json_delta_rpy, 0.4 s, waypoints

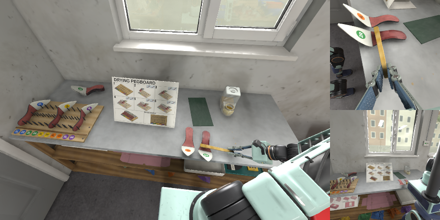R 361 -199 34, 31 59 -74, 95 -13 29, 13. Base. Head 6 49. Camera -3 142 762, 66 7 -75, 10 -99 0

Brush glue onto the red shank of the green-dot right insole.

{"arm": {"position": {"x": 19.8, "y": -7.1, "z": 12.4}, "rotation": {"roll": 0.8, "pitch": 4.9, "yaw": 0.2}, "grip": 0.07}, "base": {"forward": 0.0, "left": -0.1, "turn_left": 0.0}, "head": {"pan": -0.2, "tilt": -0.1}}
